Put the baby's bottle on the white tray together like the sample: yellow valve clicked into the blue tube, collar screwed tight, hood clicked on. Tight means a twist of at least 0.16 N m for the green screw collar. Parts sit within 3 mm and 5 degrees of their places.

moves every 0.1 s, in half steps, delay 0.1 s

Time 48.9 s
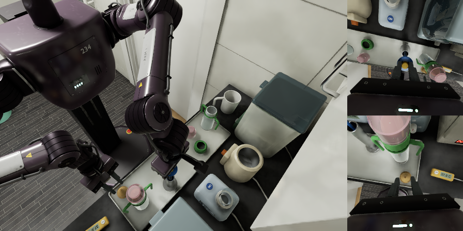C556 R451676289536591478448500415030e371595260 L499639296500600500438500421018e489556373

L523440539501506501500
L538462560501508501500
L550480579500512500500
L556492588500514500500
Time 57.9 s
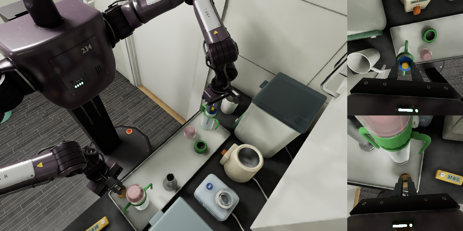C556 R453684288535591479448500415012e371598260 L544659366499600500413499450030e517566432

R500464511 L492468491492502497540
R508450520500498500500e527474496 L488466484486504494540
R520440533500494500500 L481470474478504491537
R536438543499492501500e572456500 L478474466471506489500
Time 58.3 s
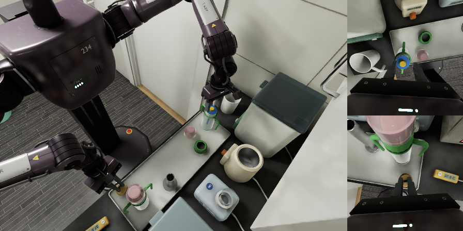C556 R454675291536591479449500414012e376593260 L542652363503600492412499452058e516566439

R545438551500492503500e585432508 L477478461468506489500e497522547
R551440551501490501500e583414520 L476478460468506489500e499536545
R550442549501490501500e573418530 L474478461468508489500
R547444549500490500500e564424535 L473476460468508489500
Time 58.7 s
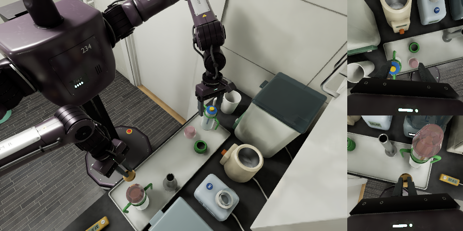C556 R466660303536592482456500410012e394576264 L537647353511593465409495458074e515572450

R537454542500492500500e549444531 L474480467472506491500
R529464530500494500500e533470521 L479484475479504492500
R517478517e518488510 L488488484487502495500
R507490507501498499500e507496504 L493494490493502498500
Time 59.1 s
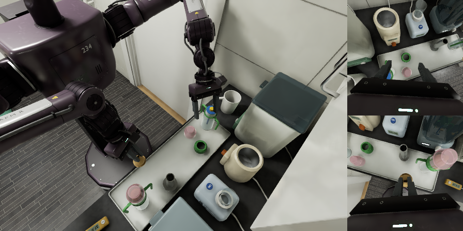C556 R473652310536592483460499408012e402568269 L533644347515586451408494462074e513576455

hold
hold
R497498500
hold
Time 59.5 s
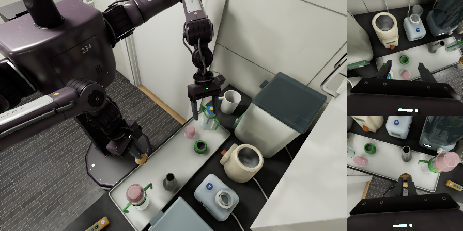C556 R474652311537592484460500408012e402567269 L533643346515585449408493462074e513576456

hold
hold
hold
L496498498
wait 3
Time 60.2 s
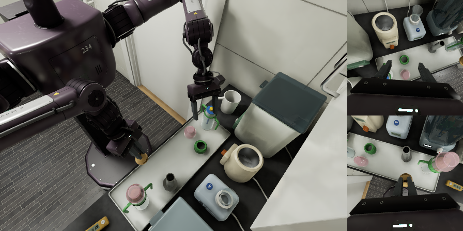C556 R474652310537592484460500408012e402567269 L533643346515585449408493462074e513576455

B500501504
B500505516
B500510533
R500498506499500501500 B500515548
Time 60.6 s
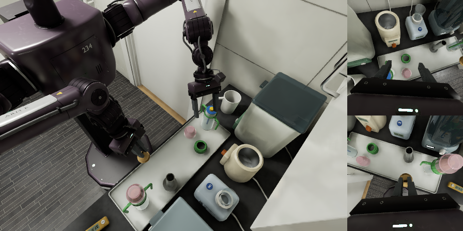C556 R478652315538592486465501406012e409567271 L535643354517585450410494458074e511576463

R501498507 B499518559
B499520564
B499520563
B499518557
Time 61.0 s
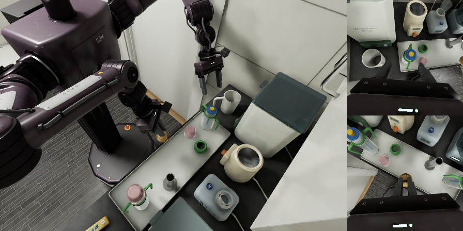C556 R496652340539592493483499401012e437567282 L545643389526585454419493441074e500576490

B499514547
B500510533
L496498493501500499500 B500505516
hold
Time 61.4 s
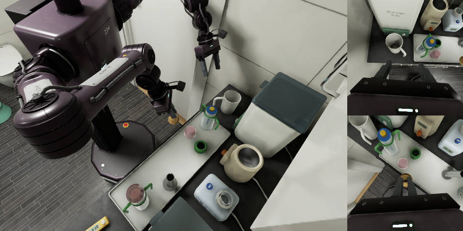C556 R504652354540592497494499400012e450567290 L547643408531584457426493433074e492576503

hold
hold
hold
hold
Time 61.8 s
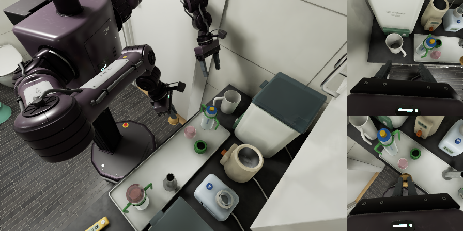C556 R503652353540592497494500400012e450567290 L547643407531585457426494433074e492576503

hold
hold
hold
R507496502500498500500 L496502493497500497500
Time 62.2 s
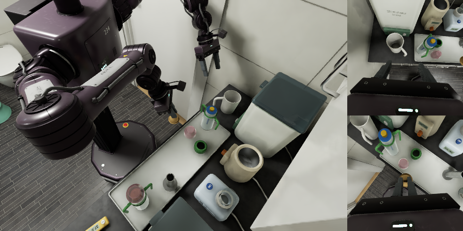C556 R504652354540592497494500400012e450567290 L547643407531585457426494433074e492576503

R520494506500496500500 L493506487493502493500
R538490511500494500500 L492514477488504490500
R556486515501492499500 L491520467482506487500
R572484520501490499500 L490522460478506482500
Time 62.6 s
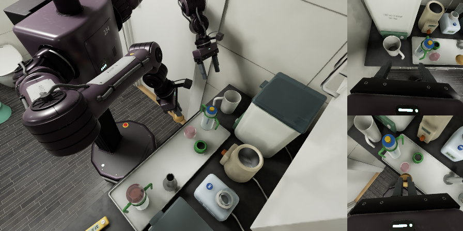C556 R514649357540592500499500400012e453567293 L546647401537576447423493436074e491580505

R580482523501488499500 L488522456474506478500
R584480525501486499500 L486522456474506478500
R583480523500486497500 L484522454474506478500
R577482523500488497500e533496543 L484520454472508477500e507542499
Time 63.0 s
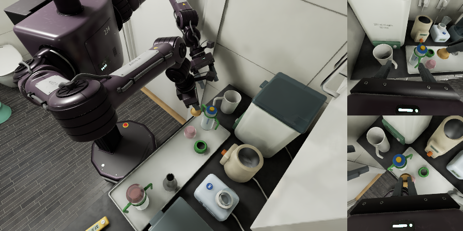C556 R531646362540592504508500400012e461567301 L544652392545560434420494441074e490587508

R569486520501490499500e529496542 L486520456472506477500e513546493
R553492515501492499500 L486520456474506478500e522546485
R535496508501494499500e511506514 L483522456474508478500e528546474
R517498503 L484528457475506477500e531556465
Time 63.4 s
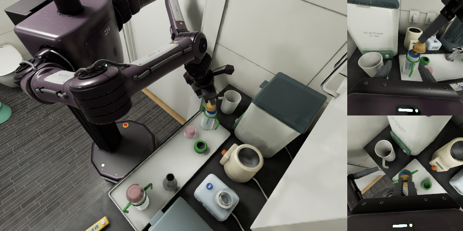C556 R545644366540591507515501401012e465567308 L541658381549535420416497447074e494597505

R504500499 L485534461476506478500e531562460
L485538470481504485500e528554460
L489534477486504488500
L492522486492502491500
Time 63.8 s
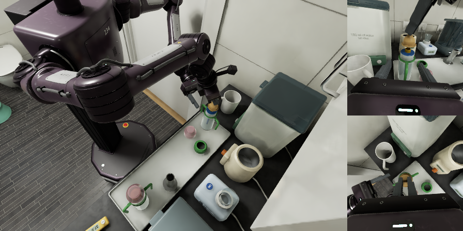C556 R545645366540591507515501401012e466567309 L539665376550520416414500449074e499609497

L494512494496500496500
L496504498
L496500498
hold
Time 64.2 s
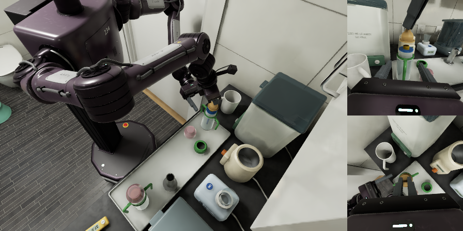C556 R545645366540591507515501401012e466567309 L539667375550518415414500449074e500611495

hold
R496508501
R494518503
R496522501
R497522500
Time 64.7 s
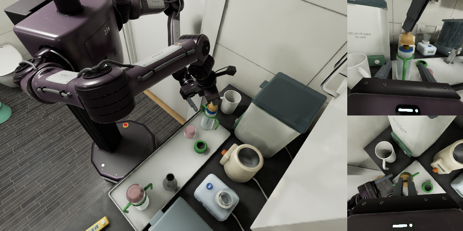C556 R545647366540591507515501401012e467569309 L539667375550518415414500449074e500611495

R496518498
R496510498499500499500
hold
hold
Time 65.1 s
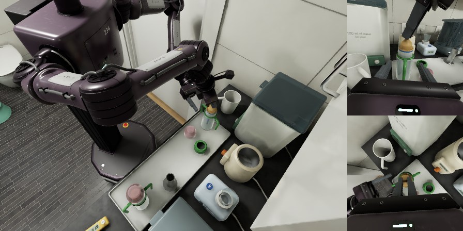C556 R545651366540591506515500401012e467570309 L539667375550518415414500449074e500611495

hold
R499500499500500500515
R499498499500500500514
hold
hold
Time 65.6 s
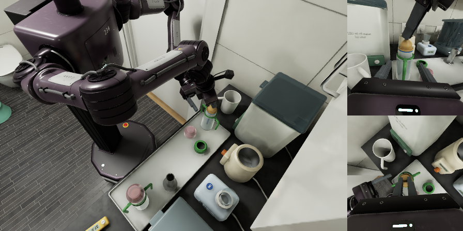C556 R545651366540591506515500401026e467570309 L539667375550518415414500449074e500611495

hold
hold
hold
R494490500
R490482498500500503540
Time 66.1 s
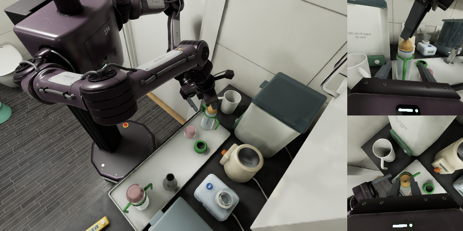C556 R545651366540591506515500401026e467570309 L539667375550518415414500449074e500611495

R476488498501506507540
R460502496501510510540
R448528489501514516540
R441548479501520521540
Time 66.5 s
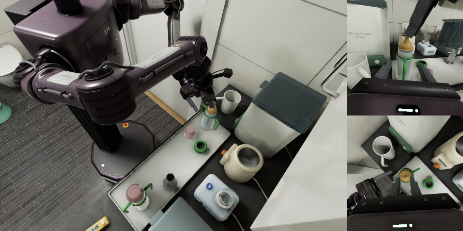C556 R539650366535594505510501401031e467570308 L539667375550518415414500449074e500611495

R449556463501522524533
R462556448501522524500
R477556439501520524500
R489558433501518521500
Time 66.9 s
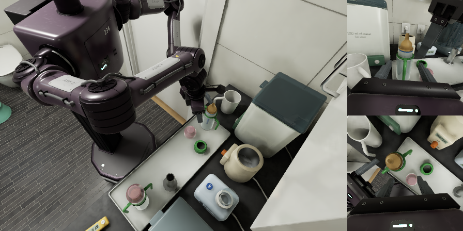C556 R529663357518598501493502400071e467576305 L539667375550518415414500449074e500611495

R502560429501518518500
R510560430501516516500
R511554439501512513500
R508542454500508508500
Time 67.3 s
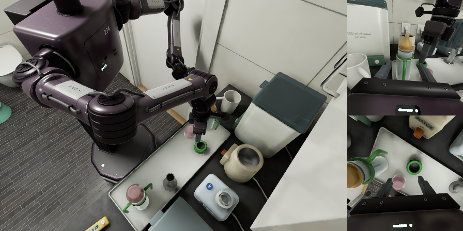C556 R531677340503600501479501402071e468584304 L539667375550518415414500449074e500611495

R506524472498504504500
R503510486499502501500
R499504496
hold
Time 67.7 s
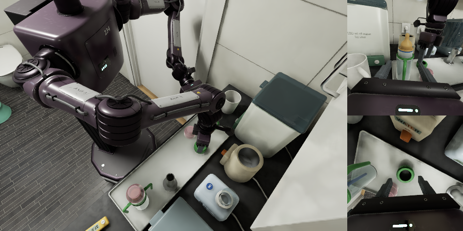C556 R533681336500600500477500403071e469586305 L539667375550518415414500449074e500611495

R497498500500500500500
hold
R497500500 L500500497
R499510499 L503506489
R503524497e508510512 L508514479500502500500
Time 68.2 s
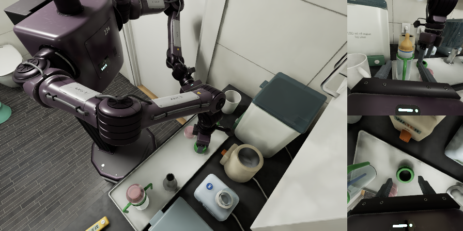C556 R533682336500600500477500403071e470586306 L539667375550518415414500449074e501611494

R503536497 L515522472
R500538497 L518524466
R499528499 L516514468
R497514500 L512506472
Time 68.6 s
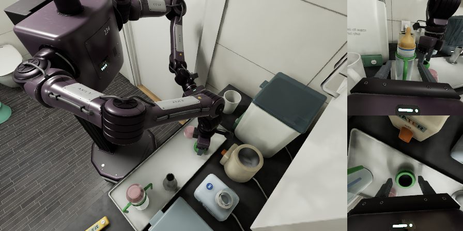C556 R533690336500600500477500403071e471590307 L543672368549518415413500450074e504615487

L509500478
R496500498 L506498483
L502498490
L500500497500500500500
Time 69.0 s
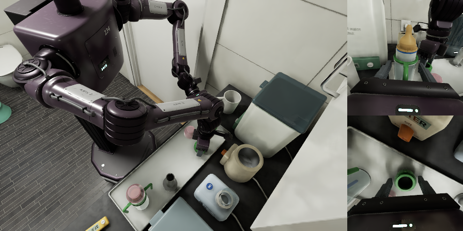C556 R533691336500600500477500403071e471590307 L545672364549518415413500450074e506616484

hold
R497498500501500501492 L497498500500500500492
hold
hold
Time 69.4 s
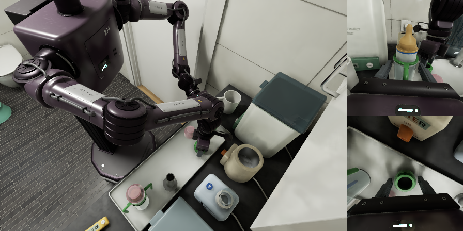C556 R534691336500600500477500403071e471591308 L545673364549518415413500450074e506616484

R497498500499500499492
L497498500500500500492
R497498500500500500492 L497498500500500500492
L497498500499500499492
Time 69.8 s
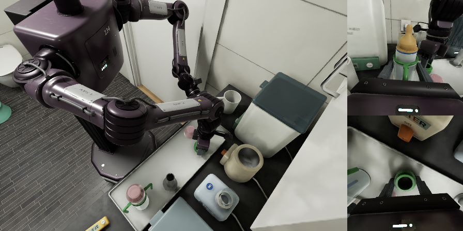C556 R533691336500600500477500403058e471590308 L545672364549518415413500450058e506616484

L497498500499500499492
hold
hold
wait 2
R497486500
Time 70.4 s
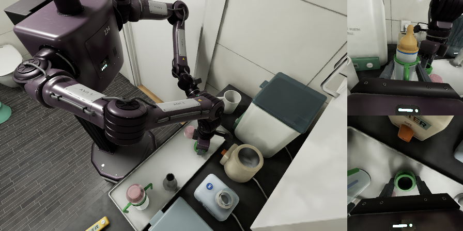C556 R533691336500600500477500403057e471590308 L545672364549517415413500450057e506616484

R497472500
R497454503500496500500
R498442507500490500500
R502436514500482500500
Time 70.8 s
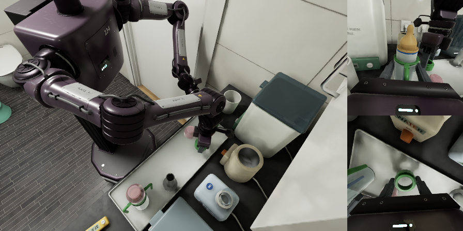C556 R534680337500600500482500402057e470585307 L545672364549517415413500450057e506616484

R505434523500476500500
R508434528500470500500
R508434528500466500500
R509434530500466500500e505446543
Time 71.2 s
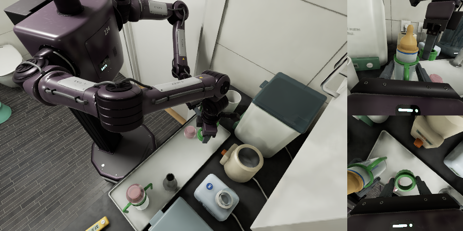C556 R536667342500600500503500400057e471577311 L545672364549517415413500450057e506616484

R508432528500466500500e503442547
R509430530500464500500
R508432528500464500500
R508432528500466500500
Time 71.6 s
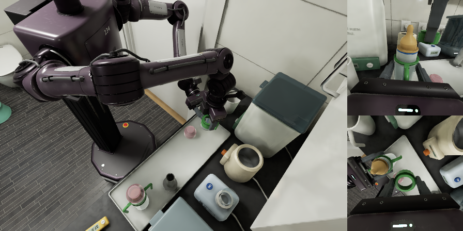C556 R539650350500600500533500406057e470565320 L545672364549517415413500450057e506616484

R506432530500466500500
R508440528500464500500
R509450530500464500500
R508472528500466500500
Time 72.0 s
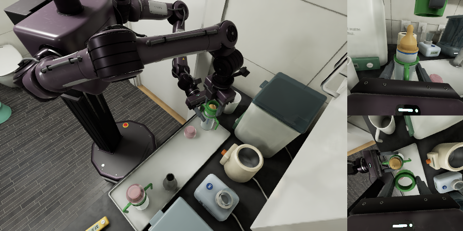C556 R541639356500600500555500416057e470559330 L545672364549517415413500450057e506616484

R508492528500466500500
R508508528500466500500
R508518528501466499500
R505528523501472499500
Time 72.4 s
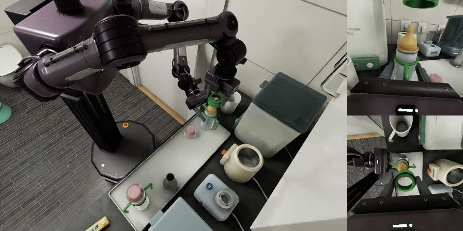C556 R543640363500600500575500434057e471559337 L545672364549517415413500450057e506616484

R502534517500478500500
R501542510500486500500
R498548504
R497544500501498499500
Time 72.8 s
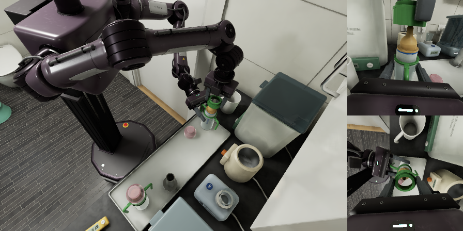C556 R544649366500600500582500443057e474564338 L545672364549517415413500450057e506616484

R496534498
R496520498
R496508498
hold
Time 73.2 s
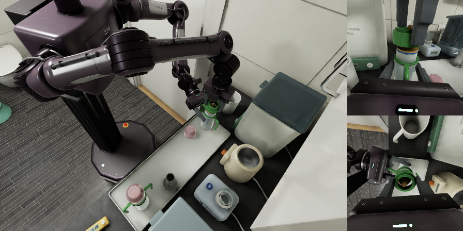C556 R544655366500600500582500443057e475566337 L545672364549517415413500450057e506616484

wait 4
R494498497
hold
hold
hold
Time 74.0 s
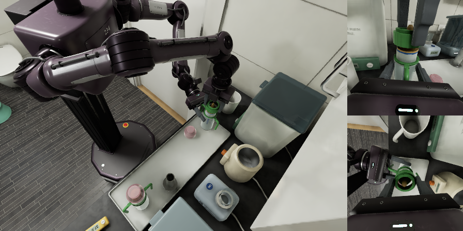C556 R544655366500600500582500443057e475566336 L545672364549517415413500450057e506616484

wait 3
R494500500
R494502500499500501500
R494504497
R496508498
R496508498
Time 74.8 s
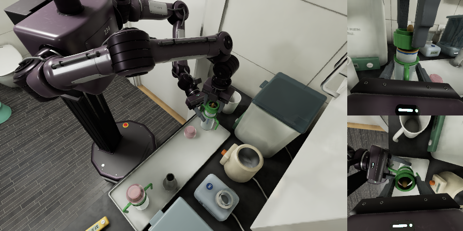C556 R544656366499600499582500443057e475567337 L545672364549517415413500450057e506616484

R496508498
R496508498
R496510498
R496508498
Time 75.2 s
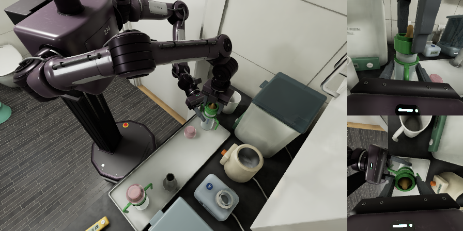C556 R544658366499600499582500443057e475568337 L545672364549517415413500450057e506616484

R496508498
R497510500
R497510500
R496506498
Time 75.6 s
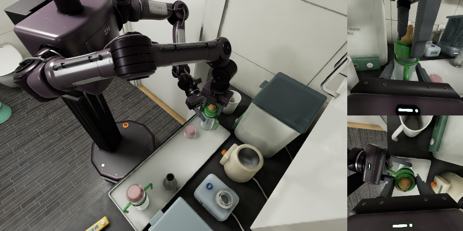C556 R544660366499600499582500443057e476569337 L545672364549517415413500450057e506616484

hold
hold
R496502498500546500500
R496504498499590499500
